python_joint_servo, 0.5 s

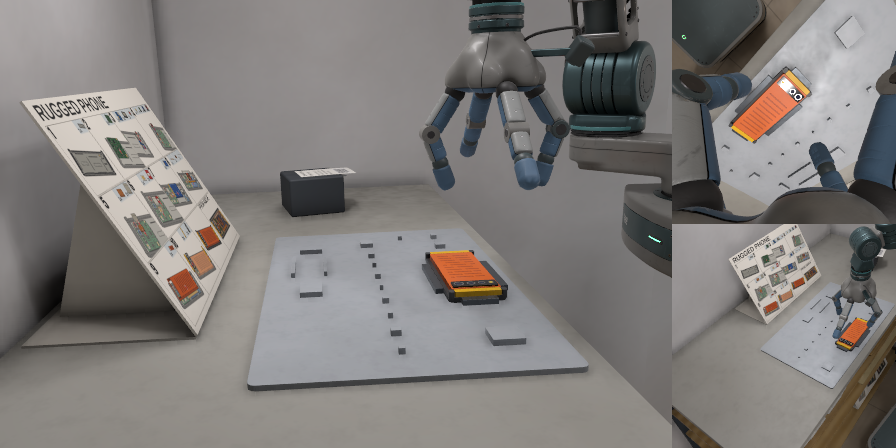R joints 45 -98 14 98 0 67 47, 404 188 156, 0 1 -100, 99 12 0, 89, tips 0 -54 158, 124 0 138, 0 54 158, -124 0 138. Torso joints 537. Camera 524 933 286, 9 -97 -24, -100 -8 -4
arm.servo_j([0.777, -1.707, 0.246, 1.717, -0.008, 1.169, 0.819])
arm.gripper.move(0.089)
arm.move_thumb(0.000, -0.054, 0.158)
arm.move_index(0.124, 0.000, 0.138)
arm.move_middle(0.000, 0.054, 0.158)
arm.move_ring(-0.124, 0.000, 0.138)
torso.move(0.537)

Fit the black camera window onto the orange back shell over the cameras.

arm.servo_j([0.733, -1.689, 0.151, 1.652, -0.017, 1.336, 0.855])
arm.gripper.move(0.090)
arm.move_middle(0.000, 0.054, 0.157)
